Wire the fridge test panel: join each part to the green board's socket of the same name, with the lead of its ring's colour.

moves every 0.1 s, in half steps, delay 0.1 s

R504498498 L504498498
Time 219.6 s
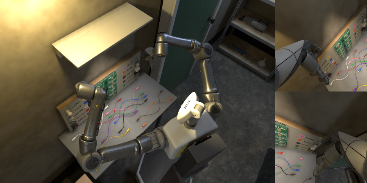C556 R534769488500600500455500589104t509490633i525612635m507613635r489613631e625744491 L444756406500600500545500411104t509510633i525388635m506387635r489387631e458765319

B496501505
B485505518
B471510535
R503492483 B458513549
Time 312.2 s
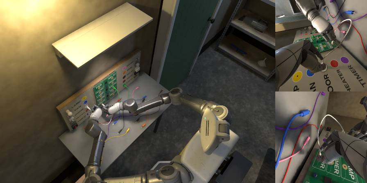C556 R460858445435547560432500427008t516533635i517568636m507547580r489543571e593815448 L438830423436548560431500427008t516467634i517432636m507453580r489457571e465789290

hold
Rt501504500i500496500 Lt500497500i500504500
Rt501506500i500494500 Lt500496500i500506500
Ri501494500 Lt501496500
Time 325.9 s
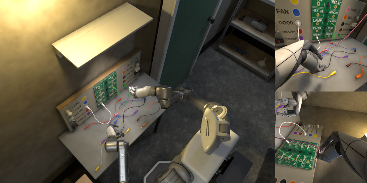C556 R508781437440546566422484440000t516539635i520560637m507548568r488546560e610816456 L488849397548577543567500426012t515469635i516429635m507453580r489456571e508844278

R487420478499470502500
R490420485499478502500
R494420490497486501500
R499420495497492501500
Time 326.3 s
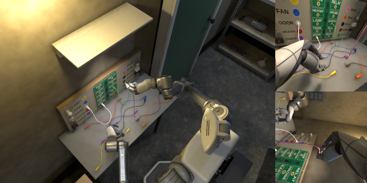C556 R504764432427546551436484425000t516539635i517560637m507548568r488546560e606801464 L489849397548577543567500426012t515469635i516429635m507453580r489456571e508844277

R501420498t504519494i503482493e474440512
R503430499t504513496i502488496e475450506 L504500500
R503444499t504513496 L505502503
R504476500t504514496i502487496 L507506509
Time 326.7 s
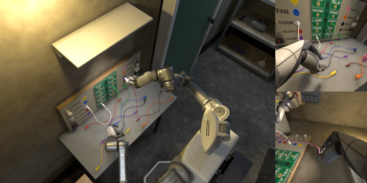C556 R503748431426547548439483423000t516538635i517560637m507548568r488546560e601788467 L489849397548577543567500426012t515469635i516429635m507453580r489456571e508845278

R504512500t504514496 L508512514
R502546501t504514496 L512516519
R503568499t504514496 L514520523
R503578499 L514522523
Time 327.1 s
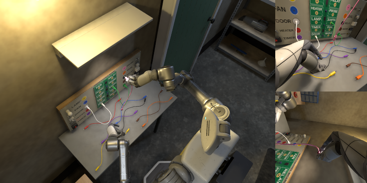C556 R503749431426546548439483423000t516538635i517561637m507548568r488546560e602789467 L490852400548577543567500426012t515469635i516429635m507453580r489456571e509846280

R503578499 L514522523
R503574499 L514520523
R504568498e524562479 L513518522
R502556497 L512516519
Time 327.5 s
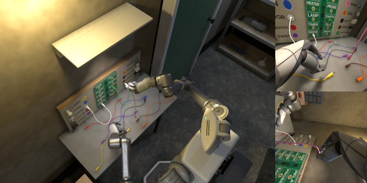C556 R503766432426546548439482423000t516538635i517560637m507548568r488546560e608803463 L493857405548577543567500426012t515469635i516429635m507453580r489456571e512848284

R502544497 L510514515
R503524499 L507508509
hold
hold
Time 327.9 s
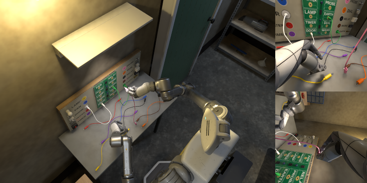C556 R503776431425546548439482423000t516538635i517560637m507548568r488546560e611811460 L494860409548577543567500426012t515469635i516429635m507453580r489456571e514849287

hold
hold
L501498498
hold
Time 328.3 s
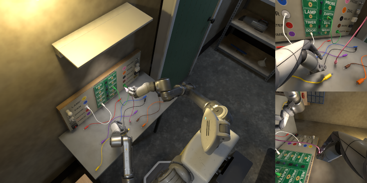C556 R503776432426546548439482423000t516538635i517560637m507548568r488546560e612811460 L494860409548577543567500426012t515469635i516429635m507453580r489456571e514850287

hold
hold
hold
hold
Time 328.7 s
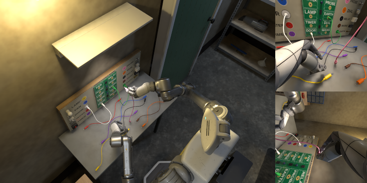C556 R503776432426546548439482423000t516538635i517560637m507548568r488546560e612811460 L494860408547577543567500426012t515469635i516429635m507453580r489456571e514849287

hold
hold
hold
hold
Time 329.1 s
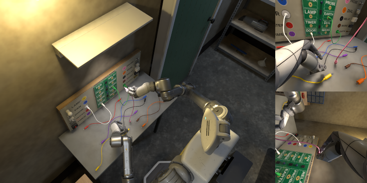C556 R503776432426546548439482423000t516538635i517560637m507548568r488546560e611811460 L494860408548577543567500426012t515469635i516429635m507453580r489456571e514849287

hold
hold
L523514516516500505500
L545530534529502510500
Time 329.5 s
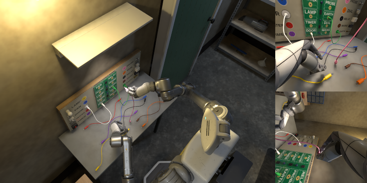C556 R503776432426546548439482423000t516538635i517560637m507548568r488546560e611811460 L494860408547577543567500426012t515469635i516429635m507453580r489456571e514849287

L553530536529502510500
L546518532523500509500
R501500498 L536506526
L526496518
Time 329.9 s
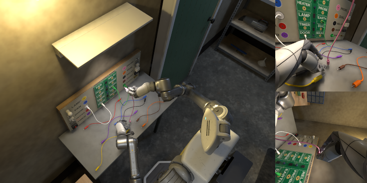C556 R503776432426546548439482423000t516538635i517560637m507548568r488546560e611811460 L504866416543570557565519427012t515469635i516429635m507453580r489456571e527855288

L515494509502500501500
hold
hold
hold
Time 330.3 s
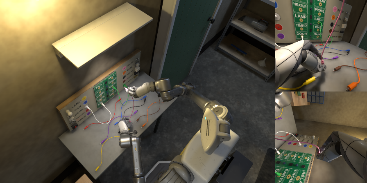C556 R503776432426546548439482423000t516538635i517560637m507548568r488546560e611811460 L507865419542570558565521427012t515469635i516429635m507453580r489456571e531857290

hold
hold
Lt501495500i501503500
Lt501494500i501505500
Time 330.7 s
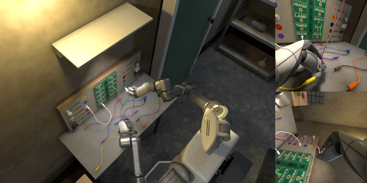C556 R503776432426546548439482423000t516538635i517560637m507548568r488546560e611811460 L507865419542570558565521427012t515469635i516429635m507453580r489456571e531857290

Lt501494500
Lt501495500i500505500
Lt501495500i500505500
Lt501495500i500505500
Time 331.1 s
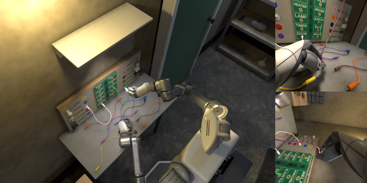C556 R503776432426546548439482423000t516538635i517560637m507548568r488546560e611811460 L507865419542570558565521427003t516463635i517434636m507453580r489456571e531857290

Lt500499500i500501500
Lt501492497i502508497m500500499r500500499
Lt502485494i503515494m500500496r500500497
Lt502480492i503520492
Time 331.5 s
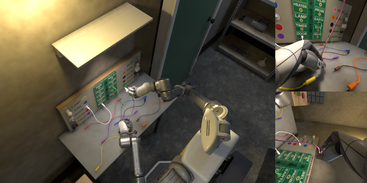C556 R503776432426546548439482423000t516538635i517560637m507548568r488546560e611811460 L507865419542570558565521427000t517461635i517436636m507453580r489456571e531857290

R503504499 L503490499t502481493i503518493m500500496r500500497
R506518501 L502476501501502503500t502481493i503519493m500500497r500500497
R511526504499502502500 L503464502502504513500t502481493m500500497r500500497
R517526510498502503500 L507460504504504521500t502481493m500500497r500500497
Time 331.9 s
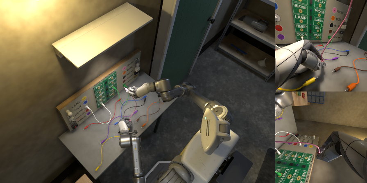C556 R504778432426546548439482423000t516538635i517560637m507548568r488546560e613813460 L507863419542570558565522427000t517460634i518438635m507453575r489456567e530856291

R523522516495500504500 L508460507505506526500t502481493m500500497r500499497
R525520520495500504500 L507460509505508531500t502480493m500500497r500499497
R526520523495502504500 L507460509504508533500t502480493m500500497r500499497
R526518523495502504500 L507460509505508535500t502480493m500500497r500499497
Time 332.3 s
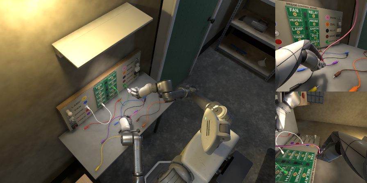C556 R508784435425546547439479424000t516538635i517560637m507548568r488546560e621818459 L508855421531575558556535425000t517460634i517438635m507452572r489455563e528856292

R527518521495502504500 L507460509505510535500t502481492m500499497
R527520521494502506500 L508462507506510534500t502481492r500499499
R527520521494502506500 L508462507506508534500t502481492
R527520521495502504500 L509460508505508535500t502481493
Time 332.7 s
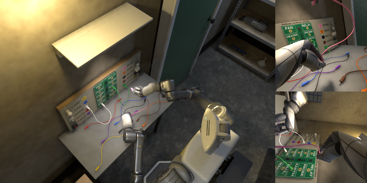C556 R513788441424545546439473426000t516538635i517560637m507548568r488546560e632823457 L508847423514579559540550423000t517460634i517438635m507452568r489454561e524854294

R527518521495502504500e543518486 L507462509505510535500t502481493
R527520521495502504500 L507462509506510534500t501481493
R526520523495502504500 L506462506506508534500t501481493
R527520521495502504500 L509462505506508534500t501481493
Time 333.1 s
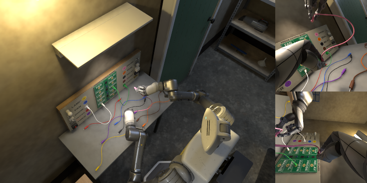C556 R519793446423544546439468427000t516538635i517560637m507548568r488546560e642826454 L509839425497579561519561423000t517460634i517438635m507451568r489454561e519852296

R527518521495502504500 L508462507506510534500t501481493
R527518521495502504500 L505464508506510534500t501481493
R525518520494502506500 L505464508505508535500t501481493
R525520520494502506500 L508464507505508535500t501481493
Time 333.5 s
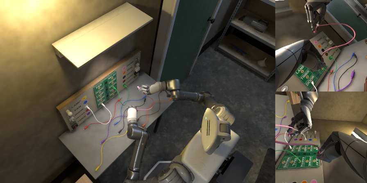C556 R525797451422544545439463430000t516538635i517560637m507548568r488546560e652828452 L509831427481574565498566425000t517460634i517438635m507451568r489454561e513849298

R527520521495504504500 L506462506507510535500t501481493
R526518523495504504500 L506464506506510534500t501481493
R525518520495502504500 L506464506506508534500t501481493
R525520520497502505500 L503464507506508534500t501481493
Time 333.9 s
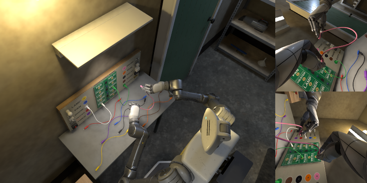C556 R530802456421543544439458433000t516538635i517560637m507548568r488546560e662829449 L510823430467564569475565428000t517460634i517438635m507451568r489454561e507845300

R527520521497502505500 L505466508505510535500t501481493
R527518521495502504500e538494490 L506464506505510535500t501481493
R527518521494502506500e536492491 L504464505506510534500t501481493
R527520521494502506500e535486495 L503464507506508534500t501481493
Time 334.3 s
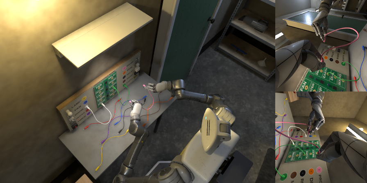C556 R536806461420541544440454435000t516538635i517560637m507548568r488546560e671828447 L511815432456551574454558433000t517460634i517438635m507451568r489454561e499840302

R519514516e526488499 L502474504503506525500t501481493
R509504505e509494501 L502486501502504513500t501481493
Re500498500 Lt501481493
R500498496 Lt501481493
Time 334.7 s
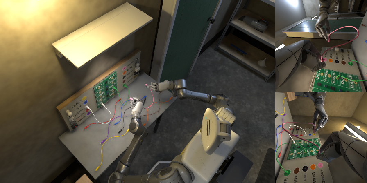C556 R540809465419540543441450437000t516538635i517560637m507548568r488546560e677826446 L511809433451541577441550436000t517460634i517438635m507451568r489454561e494835304

Lt501481493
Lt501481493
R499498497 Lt501481493
R498498496 L500498496t501481493
Lt501481493
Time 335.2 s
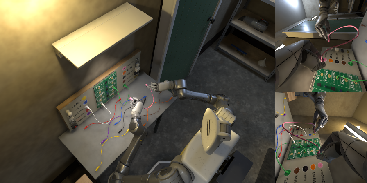C556 R540809465420540544441450437000t516538635i517560637m507548568r488546560e677825446 L511809433451541577441550437000t517460634i517438635m507451568r489454561e494835304

R499498495 Lt501481493
Lt501481493
L499500497t501481493
R499496497501498498500 L499500497499500502500t501481493
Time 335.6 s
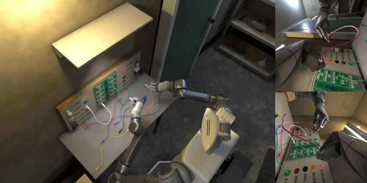C556 R540809464420540544441450437000t516538635i517560637m507548568r488546560e677826446 L511809433451541577441550437000t517460634i517438635m507451568r489454561e494835304

R495486501509496489500 L496500502489502510500t501481493
R490474506518494481500 L493502508480504521500t501481493
R486468508525492478500i503485495 L489504510476504525500t501481493
R484468507526490476500 L488506509474504524500t501481493
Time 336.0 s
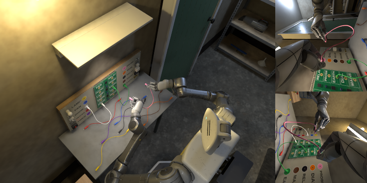C556 R539807465422543544439459432000t516538635i517560637m507548568r488546560e675819452 L510809434449542575436540434000t517460634i517438635m507451568r489454561e488828306

R483468509524492475500e471418560 L488504509474504524500t501481493
R482470510523492477500t503517495i502483494e465426551 L486504512477504523500t501481493i503519492
R473476519520494479500t504519494i502481492 L477506523480504518500t501481493
R458486528515494483500t504521493i503479491 L467508536482502515500t501481493
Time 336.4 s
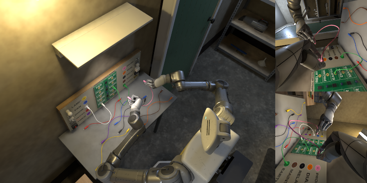C556 R535801468427548548439484423000t516538635i518560637m507548568r488546560e670803464 L507811437443545568429515431000t517460634i517438635m507451568r489454561e477812312

R440496539512496488500t504523492i504478491 L455510552487502511500t501481493
R430502547507498492500t504525491i504476490 L446512563494502506500t501481493
R426504549505498496500 L444510567496502502500t501481493
R430502547504498498500 L445508565496502502500t501481493
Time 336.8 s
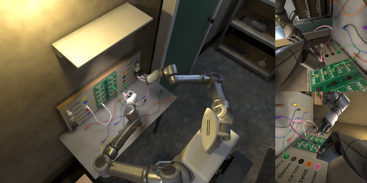C556 R523800477430551551440497420000t516538635i519559637m507548568r488546560e656794471 L497814448439547564428502431000t517460634i517438635m507451568r489454561e474802321

R436500541 L451504559t501481493
R443498533 L459500553t501481493
R452498530 L465498542t501481493
R462498524 L472496532502500501500t501481493
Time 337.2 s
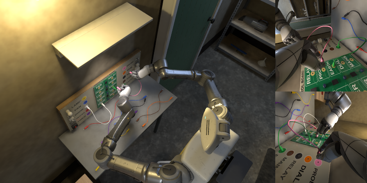C556 R508801487430551551441499419000t516538635i519559637m507548568r488546560e642791474 L486816462439547564427499431000t517460634i517438635m507451568r489454561e474796330

R479498511 L484498516t501481493
Lt501481493
Rt505519494i501482493 Lt501481493
Rt505514496i501488496 Lt501481493
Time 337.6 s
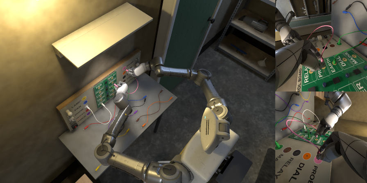C556 R503801491430551551441499420000t516538635i519559637m507548568r488546560e637790474 L481816467439547564427499431000t517460634i517438635m507451568r489454561e475795333

Rt505514496i502488496 Lt501481493
Rt505514496 Lt501481493
Rt505514496 Lt501481493
R499498497t505514496 Lt501481493
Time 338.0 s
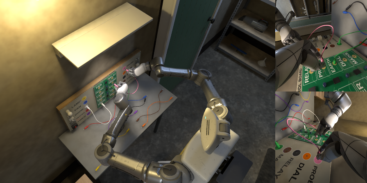C556 R503801491430551551441499420000t516538635i518560637m507548568r488546560e637791474 L481816467439547564427500431000t517460634i517438635m507451568r489454561e475795333

R499498497501500498500t505514496 L501496498t501481493
R497498498501502498500t505514496 L497496501t501481493
R493498500501504498500t505514496 L496498502t501481493
R492498502501504498500t505514496 L496500502t501481493
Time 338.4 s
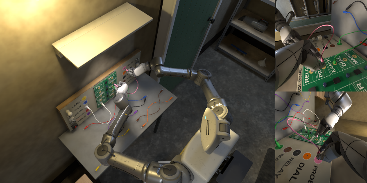C556 R503801491431551551440500420000t516538635i518560637m507548568r488546560e636791474 L481816467439547564427500431000t517460634i517438635m507451568r489454561e475794333

R492498502501504498500t505514496 L493498503t501481493
R495496501t505514496 L495498501t501481493
R496496502t505514496 L496498502t501481493
R496498502t505514496 L496498502t501481493
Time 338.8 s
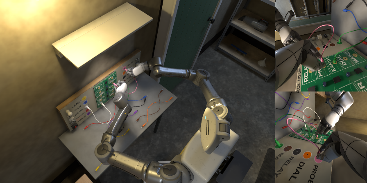C556 R501802493433552553438500422000t516538635i518560637m507548568r488546560e634791474 L480816468439547564427500431000t517460634i517438635m507451568r489454561e475794334

R496498500t505514496 L496498502t501481493
R497498501t505515496i502486495 Lt501481493
R497500501t505517495i502484494 Lt501481493
Rt506519494i503482493 Lt501481493
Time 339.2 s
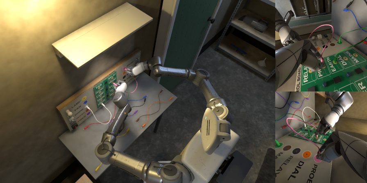C556 R501801493433552553438500421000t516538635i518560637m507548568r488546560e633790474 L480816469439547564427500431000t517460634i517438635m507451568r489454561e475794335

Rt506521493i504480493 Lt501481493
Rt506524491i504478491 Lt501481493
Rt506525491i502476490 Lt501481493
Rt506524491i500474488 Lt501481493
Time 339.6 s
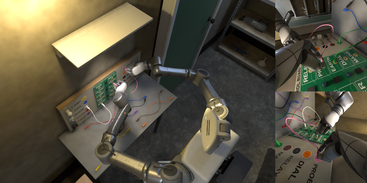C556 R500801493433552553438501422000t517539635i522560637m507548568r488546560e633790474 L480816469439547564427500431000t517460634i517438635m507451568r489454561e475794335

Rt506524491i502475489 Lt501481493
R498500499t507524491 L496498500t501481493
R493500503t507524491 L492498505t501481493
R490500506t507524491i503476490 L489498507t501481493
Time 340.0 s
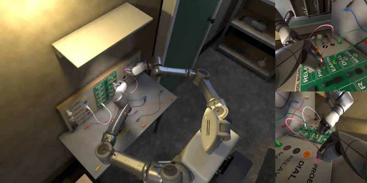C556 R500801493433552553438501422000t517539635i519560637m507548568r488546560e633790474 L479816469439547564427500431000t517460634i517438635m507451568r489454561e475794335

R488500509t507524491 L486498508t501481493
R489500507t507524491 L489498507t501481493
R491498507t507523492 L489500507t500482493
Rt505515495i502484494 L490502506t500488496i502512495
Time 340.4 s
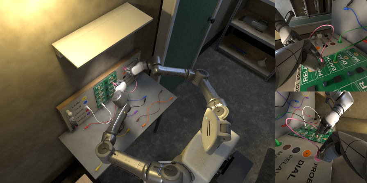C556 R499801494433552553438500422000t517539635i518560637m507548568r488546560e631790474 L478815470439547564427500431000t517460634i517438635m507451568r489454561e475793336

R493502503t501504499i500496499 L492502502t500497499i500503499
R495504501t500499500i500501500 Lt500501500i500499500
R497502501
Rt500499500 Lt500501500
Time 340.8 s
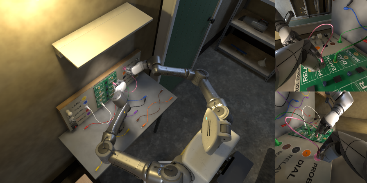C556 R499801495433552553438501422000t517539635i518562637m507548568r488546560e631790474 L478816471439547564427500431001t517461634i517437635m507451568r489454561e476793336

Rt500499500i500500499 L503496495t500501500i500499500
Rt500496499i500503499 L504494493t499503500i499497500
Rt499494499i499507498m500498503r500498504 Lt499503500i499497500
Rt499494499i498508498m500497505r500499506 Lm500500501r500500501
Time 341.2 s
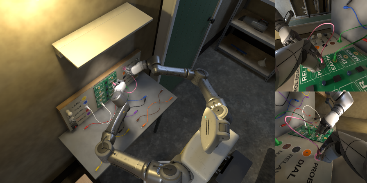C556 R499801495433552553438501422003t516536635i518563636m507548568r488546560e631790474 L477816471439547564427500431004t516463634i517435635m507451568r489454561e475793336

R499498497t500498500i499504500m500500506r500500507 Lt500502500i500499500m500501505r500502505
R500500496t500501500m500500504r501499506 L502498497m500501504r500503507
R505502491502504501500i500498501m500500503r501499505 L507498492500496500500m499501508r500502507
R509502489502506504500m500500502r501498504 L513498489500494500500m499500505r500501505
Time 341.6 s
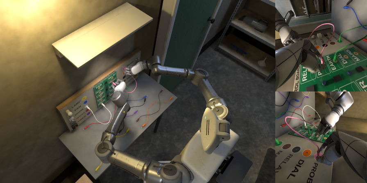C556 R499802495433552553438500422010t515532634i517570636m507547574r489545567e631790474 L478816471439547564427500431007t516466634i517432635m507452572r489456565e475793336

R510502487504506505500m500500502r500499502 L516498489502494501500m499499504r500500504
R509502485504508505500m500500502 L513498489501494498500m500500502
R508504486502508504500m500500502 L512500488m500500502
R507504488503506502500m500500502 L512498491500496500500m500500502
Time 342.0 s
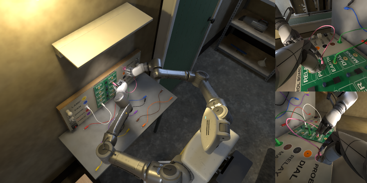C556 R501802493434549558434500425008t516533634i517568636m507546576r489543571e633795472 L480816469436547561431500428008t516466634i517432635m507452577r489457571e477796335

Rm500500502 Lm500500502
Rm500500502 Lm500500502
Rm500501502
Rt500503500i500496500 Lt500499500i500502500
